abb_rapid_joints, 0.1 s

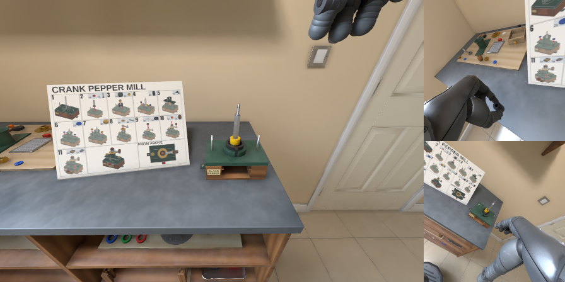R joints 169 27 -76 88 -61 116 -108, 303 -87 386, -2 0 -100, 100 0 -2, 96, tips 15 -12 123, 21 106 124, 4 106 125, -13 107 122, -28 104 102. L joints 5 90 39 109 69 -96 67, 454 519 101, 13 -11 -98, -63 -78 1, 5, tips 15 -32 124, 16 -58 126, 7 -45 63, -11 -43 55, -22 -42 50. Torso joints 133. Base. Head 0 17. Camera 214 2 367, 86 0 -52, 0 -100 0
T_ROB_R: MoveAbsJ [169.4,26.8,-76.5,88.5,-61.4,115.6,-108.4], vmax, fine, tool0;
T_ROB_R: g_MoveTo 96.0;
T_ROB_R: Set_thumb [15.0,-12.0,123.1];
T_ROB_R: Set_index [21.1,105.6,124.2];
T_ROB_R: Set_middle [4.0,106.3,125.3];
T_ROB_R: Set_ring [-12.5,106.7,121.6];
T_ROB_R: Set_little [-28.1,104.4,102.2];
T_ROB_L: MoveAbsJ [5.3,90.4,38.5,109.5,68.7,-95.8,67.1], vmax, fine, tool0;
T_ROB_L: g_MoveTo 4.9;
T_ROB_L: Set_thumb [15.3,-31.5,124.4];
T_ROB_L: Set_index [15.8,-58.1,125.7];
T_ROB_L: Set_middle [6.9,-44.7,62.9];
T_ROB_L: Set_ring [-10.6,-43.4,55.4];
T_ROB_L: Set_little [-22.2,-42.3,50.4];
Set_torso [132.9];
Set_base [0.0,0.0,0.0];
Set_head [-0.1,17.0];

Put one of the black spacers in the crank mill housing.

T_ROB_R: MoveAbsJ [169.5,26.8,-76.4,88.4,-61.5,115.7,-108.5], vmax, fine, tool0;
T_ROB_R: Set_thumb [14.9,-12.0,123.1];
T_ROB_L: MoveAbsJ [27.8,93.2,14.0,109.8,72.0,-91.7,66.6], vmax, fine, tool0;
T_ROB_L: g_MoveTo 0.0;
T_ROB_L: Set_thumb [16.9,-44.3,120.4];
T_ROB_L: Set_index [17.7,-46.6,121.8];
T_ROB_L: Set_ring [-10.8,-43.7,55.2];
T_ROB_L: Set_little [-21.8,-42.2,50.4];
Set_base [-0.1,0.0,0.0];
Set_head [0.0,17.2];
